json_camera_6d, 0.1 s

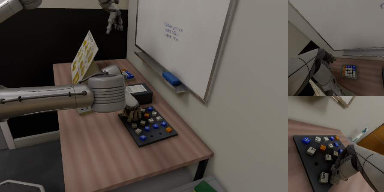R -66 110 961, -10 87 48, 83 34 -45, 5, tips 17 36 122, 19 66 124, 7 47 77, -11 44 69. L -161 -364 1101, -8 85 51, -38 45 -81, 104, tips 9 10 133, 25 -112 135, 6 -113 135, -11 -113 131. Base. Camera 1379, 8 -86 -51
{"right": {"position": [-0.066, 0.110, 0.961], "rotation": [0.554, -0.348, 0.756, 0.826, 0.344, -0.447], "gripper": 0.005, "thumb": [0.017, 0.036, 0.122], "index": [0.019, 0.066, 0.124], "middle": [0.007, 0.047, 0.077], "ring": [-0.011, 0.044, 0.069]}, "left": {"position": [-0.161, -0.364, 1.101], "rotation": [0.922, 0.258, -0.289, -0.379, 0.450, -0.808], "gripper": 0.104, "thumb": [0.009, 0.010, 0.133], "index": [0.025, -0.112, 0.135], "middle": [0.006, -0.113, 0.135], "ring": [-0.011, -0.113, 0.131]}, "base": [0.000, 0.000, 0.000]}

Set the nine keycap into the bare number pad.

{"right": {"position": [-0.066, 0.111, 0.962], "rotation": [0.554, -0.348, 0.756, 0.826, 0.344, -0.447], "gripper": 0.000, "thumb": [0.017, 0.039, 0.121], "index": [0.019, 0.063, 0.122], "middle": [0.007, 0.047, 0.075], "ring": [-0.011, 0.044, 0.066]}, "left": {"position": [-0.161, -0.364, 1.101], "rotation": [0.922, 0.258, -0.289, -0.379, 0.449, -0.809], "gripper": 0.104, "thumb": [0.009, 0.010, 0.133], "index": [0.025, -0.112, 0.135], "middle": [0.006, -0.113, 0.135], "ring": [-0.011, -0.113, 0.131]}, "base": [0.000, 0.000, 0.000]}
